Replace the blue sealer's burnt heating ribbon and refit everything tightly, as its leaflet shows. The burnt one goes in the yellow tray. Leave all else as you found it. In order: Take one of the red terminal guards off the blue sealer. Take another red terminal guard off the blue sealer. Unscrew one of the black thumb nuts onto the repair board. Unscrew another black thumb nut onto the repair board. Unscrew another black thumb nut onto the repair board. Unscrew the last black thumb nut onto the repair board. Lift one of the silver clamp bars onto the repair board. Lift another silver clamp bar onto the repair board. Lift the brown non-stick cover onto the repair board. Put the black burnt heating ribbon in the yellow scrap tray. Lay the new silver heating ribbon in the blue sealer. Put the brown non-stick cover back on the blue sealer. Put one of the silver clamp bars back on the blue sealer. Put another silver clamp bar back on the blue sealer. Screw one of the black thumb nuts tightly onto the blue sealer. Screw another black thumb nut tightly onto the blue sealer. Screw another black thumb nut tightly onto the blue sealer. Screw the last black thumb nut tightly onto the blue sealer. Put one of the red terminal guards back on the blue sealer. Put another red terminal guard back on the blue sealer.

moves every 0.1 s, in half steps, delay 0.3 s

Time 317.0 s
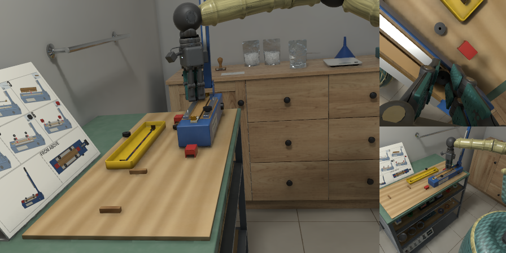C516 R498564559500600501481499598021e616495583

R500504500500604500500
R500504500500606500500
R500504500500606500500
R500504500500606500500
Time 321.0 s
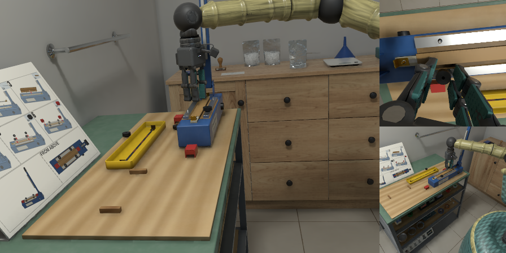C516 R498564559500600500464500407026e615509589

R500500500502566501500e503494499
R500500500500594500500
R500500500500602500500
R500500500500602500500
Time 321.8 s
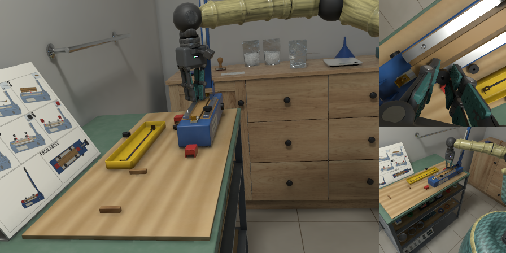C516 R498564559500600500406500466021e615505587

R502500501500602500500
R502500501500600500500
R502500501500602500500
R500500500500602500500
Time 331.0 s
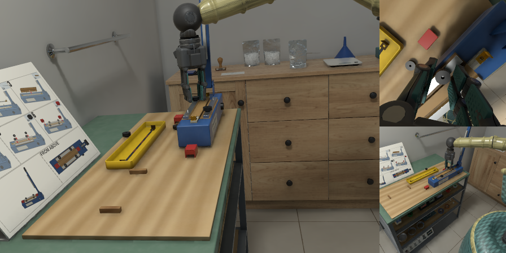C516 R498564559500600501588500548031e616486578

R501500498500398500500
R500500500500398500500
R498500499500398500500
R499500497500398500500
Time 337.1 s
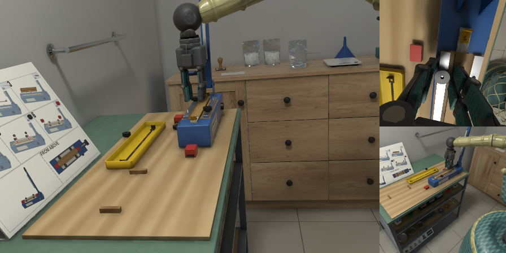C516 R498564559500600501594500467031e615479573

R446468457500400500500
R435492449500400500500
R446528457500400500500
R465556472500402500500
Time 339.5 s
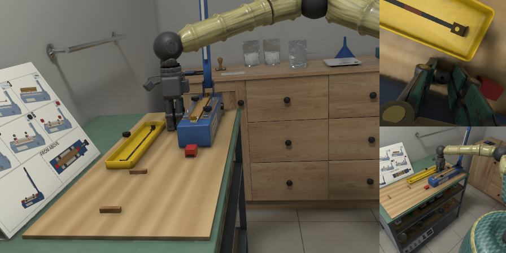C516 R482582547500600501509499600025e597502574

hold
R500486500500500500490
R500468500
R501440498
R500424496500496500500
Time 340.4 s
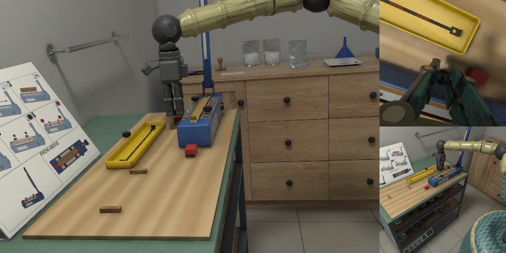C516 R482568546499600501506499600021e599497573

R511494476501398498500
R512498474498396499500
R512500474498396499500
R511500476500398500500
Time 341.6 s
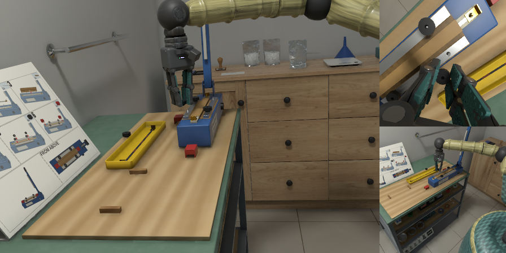C516 R489560532500600501414500448021e601504577

R510500478500408500500
R508502481500424500500e495520504
R506500489500456500500
hold
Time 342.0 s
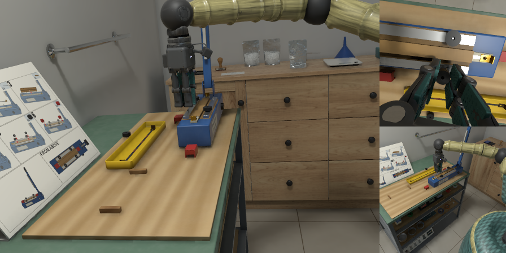C516 R491560526500600501475500403021e600507579

hold
hold
hold
R501506498
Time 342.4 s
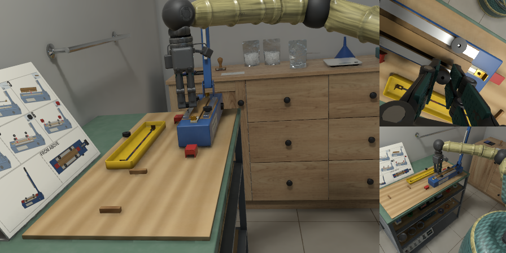C516 R492561525500600500502500400021e600510579

R501510498
R500514500
R500514500500506500500
R500510500500542500500
R500504500500580500500
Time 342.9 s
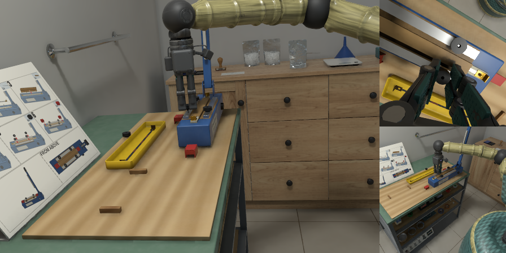C516 R492562524500600501502501400021e600510579

R500504500500598500500
R500504500500602500500
R500504500500602500500
R500504500500604500500
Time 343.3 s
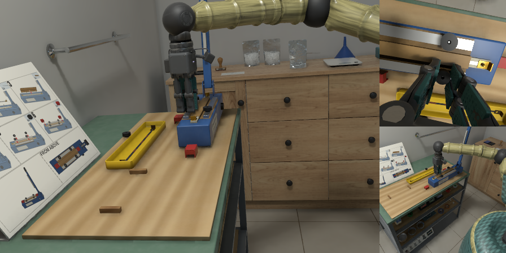C516 R492564524500600501462500407021e600509579

R500504500500604500500e503484495
R500504500500602500500
R500504500500602500500
R500504500500604500500
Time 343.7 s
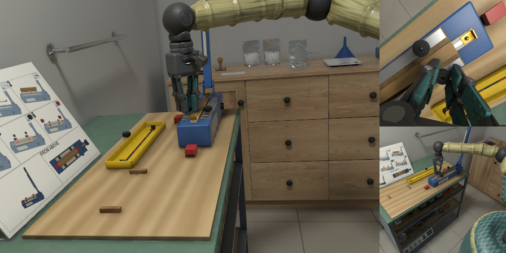C516 R492564524500600501405500470021e600503577

R500504500500602500500
R500504500500602500500
R500504500500602500500
R502504501500602500500
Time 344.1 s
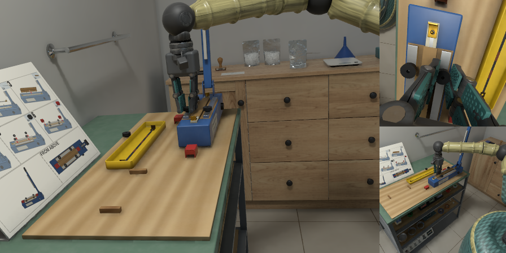C516 R492564524500600501411500546021e601498575

R502504501500604500500e503478490
R502504501500604500500
R500504500500606500500
R500504500500606500500
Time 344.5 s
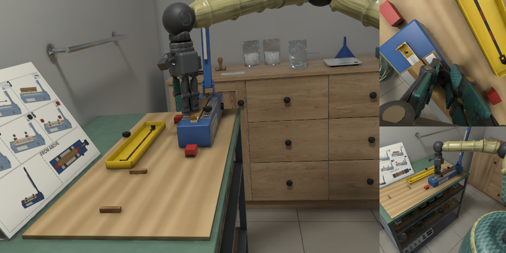C516 R492564524500600500459499591021e602493573

R501504498500606500500
R500504500500608500500
R500504500500608500500
R500504500500606500500
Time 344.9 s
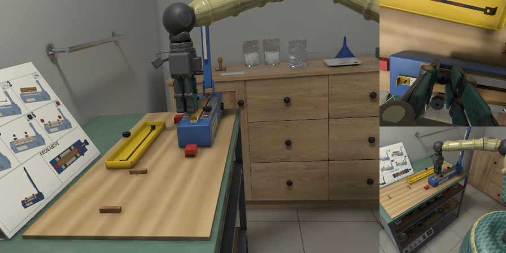C516 R492564524499600501547500588021e603485569

R500504500500606500500
R500502500500608500500
R500502500500606500500
R500502500500602500500
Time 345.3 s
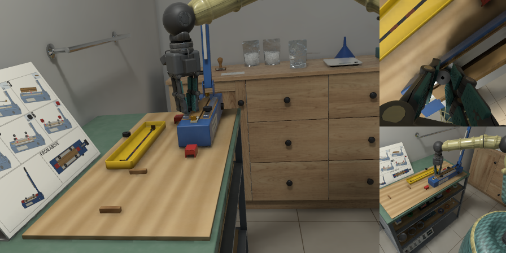C516 R492564525499600501593500536021e603479564

R500502500500582500510
R500502500501544498500e498488487
R500500500501496498500
R500498500500444500500
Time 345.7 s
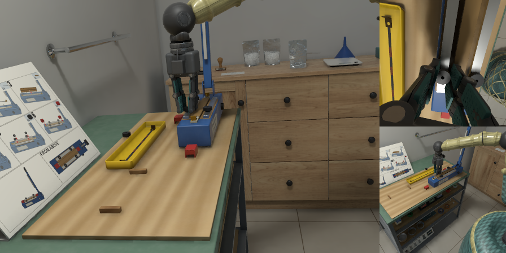C516 R492564525499600501592501460021e603471557

R501500498500408500500
R500500500500396500500
R500500500500396500500
R501500498500394500500
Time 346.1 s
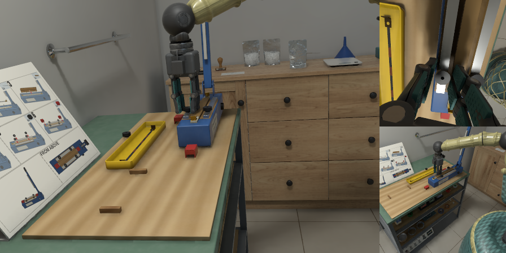C516 R492564524500600501599500487031e603473559

R501500498500392500500
R498500499500394500500
R500500500500394500500
R498500499498394499500
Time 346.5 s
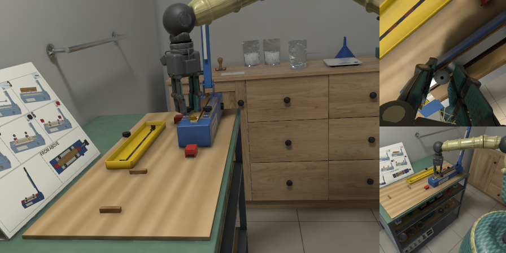C516 R492564524500600501578499563031e603482566

R500500500498394499500
R500500500500396500500
R501498498500396500500
R501500498500400500500
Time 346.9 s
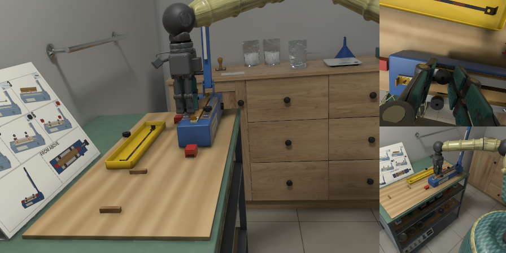C516 R492564525500600501508499600031e602489571

R498500499500400500500
R500500500500398500500
R500500500500398500500
R501500498500400500500
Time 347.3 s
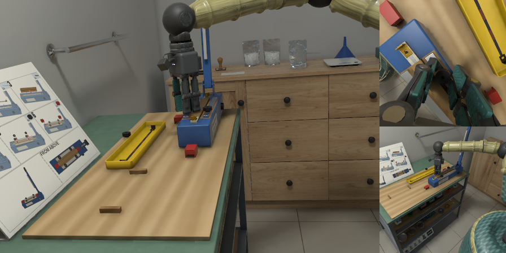C516 R492564525500600501443499582031e602494574

R499500497500398500500
R499500497500398500500
R500500500500398500500
R500498500500398500500
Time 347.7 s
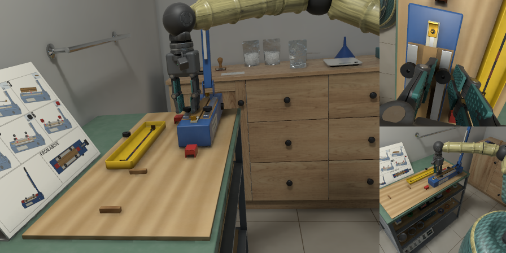C516 R492564524500600501400500508031e601501577

R500500500501398498500
R500500500501400498500
R501500498500400500500
R501500498500398500500e498526508
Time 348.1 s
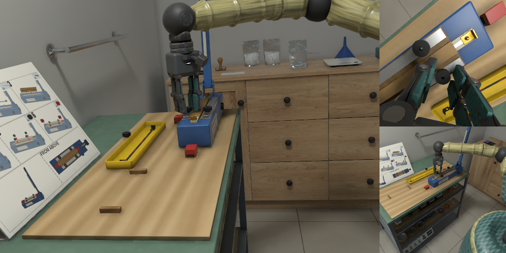C516 R492564524500600500418500443031e600505578

R500500500500402500482
R498500499500434500500
R501498498500474500500
R500498500500526500500
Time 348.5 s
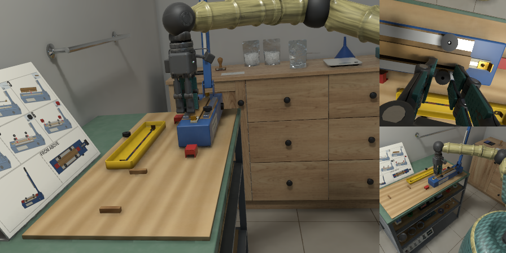C516 R492564525500600501489501401031e599511579

R500498500500574500500
R501498498500598500500
R501498498500604500490
R500498500500602500500
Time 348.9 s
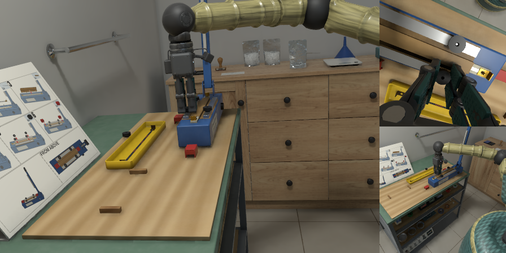C516 R492564524500600500484500401021e599511579

R500498500500602500500e503484495
R500498500500602500500
R500498500500602500500
R500498500500602500500
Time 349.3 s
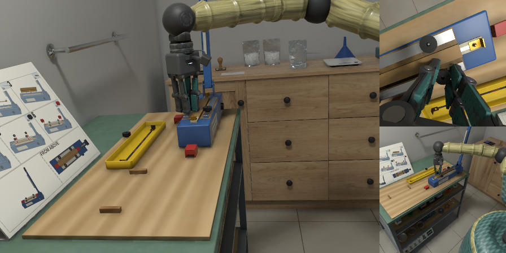C516 R492564524500600500414500449020e600505578

R500498500500600500500
R500498500500602500500
R500498500500602500500
R500498500500602500500e503478490
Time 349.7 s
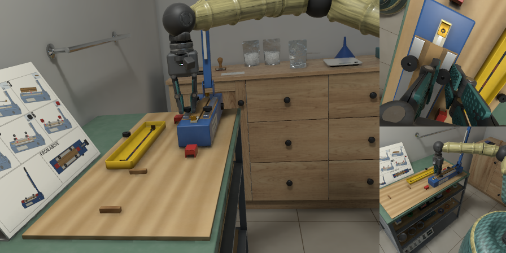C516 R492564524500600500403499524020e601500576

R500498500500602500500
R500498500500602500500
R500498500500600500500
R500498500500602500500
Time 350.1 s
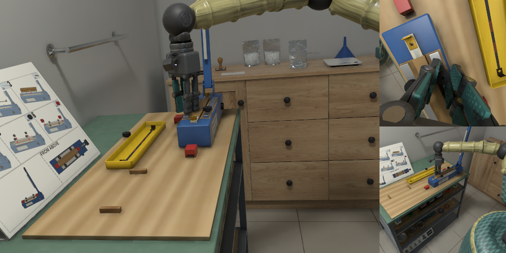C516 R492564524499600501448499586020e602495574

R500498500500606500500
R500498500500606500500
R500498500500606500500
R500498500500606500500
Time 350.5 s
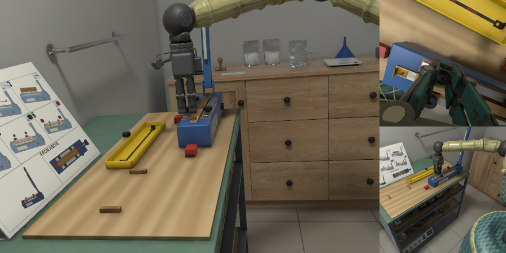C516 R492564524499600501524499597020e602488570

R500498500500606500500e502468479
R500498500500606500500
R500498500500606500500
R500498500500606500500
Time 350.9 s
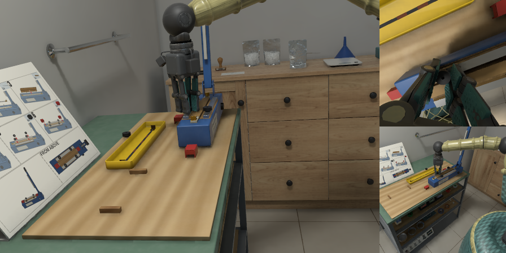C516 R492564524500600501587500549020e603480565

R500498500500604500500
R500498500500588500500
R500498500500550500500
hold
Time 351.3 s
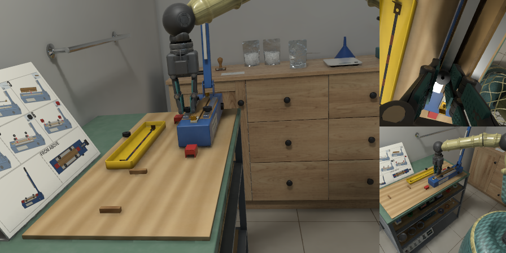C516 R492564524500600501598500480020e603474560

hold
R500498500500502500511
R500498500500496500500
R500496500500460500500
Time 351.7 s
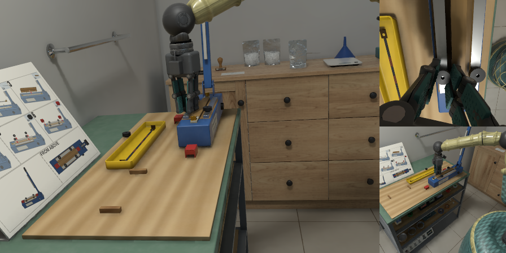C516 R492564524500600501587501451020e603470556

R501498498500420500500
R500502500501400498500
R500502500500394500500
R501500498500392500500
